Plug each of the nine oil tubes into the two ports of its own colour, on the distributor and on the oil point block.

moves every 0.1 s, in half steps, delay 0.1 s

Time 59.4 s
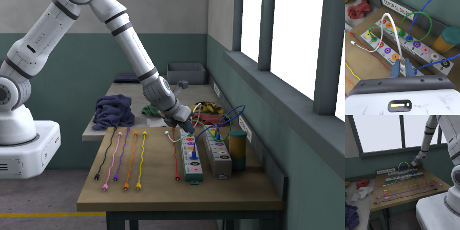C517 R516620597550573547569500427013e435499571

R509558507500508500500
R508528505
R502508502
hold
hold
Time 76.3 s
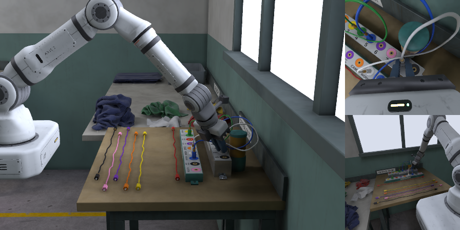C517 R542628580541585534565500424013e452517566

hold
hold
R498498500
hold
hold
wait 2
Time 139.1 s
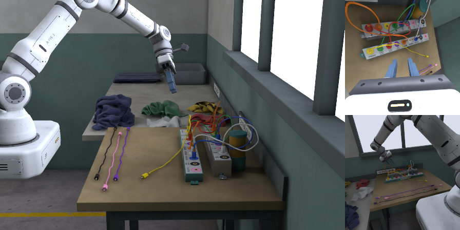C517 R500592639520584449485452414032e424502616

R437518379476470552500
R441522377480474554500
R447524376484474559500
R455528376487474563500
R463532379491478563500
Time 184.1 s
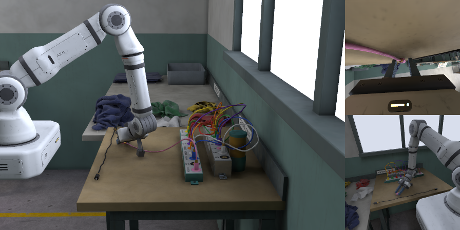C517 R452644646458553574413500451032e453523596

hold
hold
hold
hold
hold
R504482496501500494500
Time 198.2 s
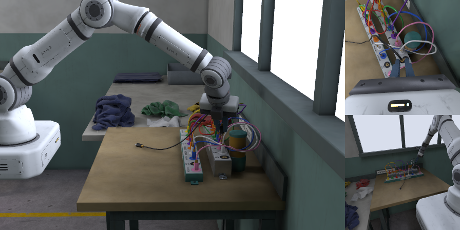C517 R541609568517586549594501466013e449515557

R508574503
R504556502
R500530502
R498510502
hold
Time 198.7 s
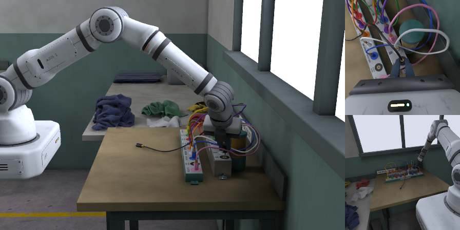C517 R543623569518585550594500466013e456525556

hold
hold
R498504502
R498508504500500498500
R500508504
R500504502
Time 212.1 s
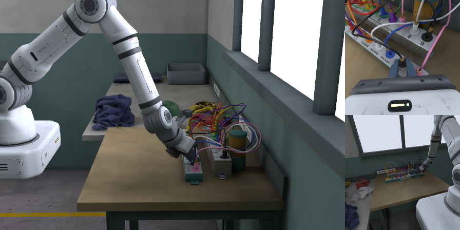C517 R519635574552573545565501424022e446511557

R487476491500500498500
R479452486498500496500
R479418488497500492500
R482392496497500488500
R480380498496500483500
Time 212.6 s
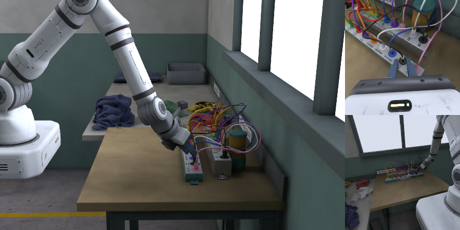C517 R516625571554571544565497424022e438503557

R470386495496502483528
R451422485499508492500
R432466475502512500500
R423508470503514508500
R423534468504516515500
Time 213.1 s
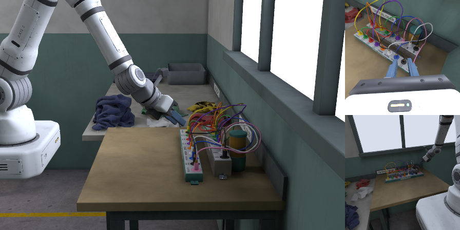C517 R504601568563567540560490421032e415487560

R442538478505512513500
R465528488503506508500
R485516494501502506500
hold
hold
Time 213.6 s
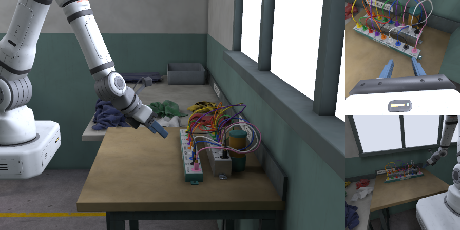C517 R491609563560571536553498415050e413486558

hold
hold
hold
hold
hold
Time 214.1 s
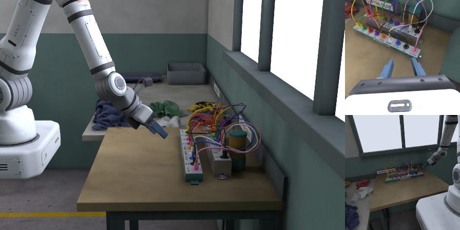C517 R491609563560571536553498415050e413486558

hold
hold
hold
hold
hold
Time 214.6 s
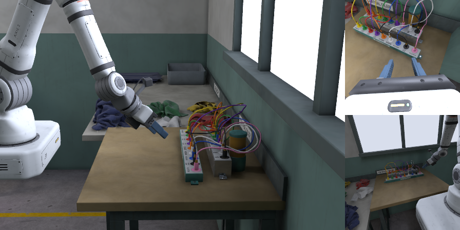C517 R491609563560571536553498415050e413486558

done
